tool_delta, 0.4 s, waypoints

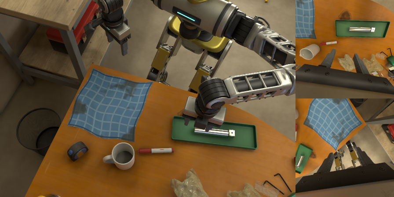R -92 773 607, 2 100 0, -67 1 74, 70. L 174 779 306, 0 100 0, 95 0 -31, 56. Base. Camera 1018, 2 89 45, 100 -2 0

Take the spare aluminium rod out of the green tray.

R547564544502497551460 L529531536500500447500 B500500500
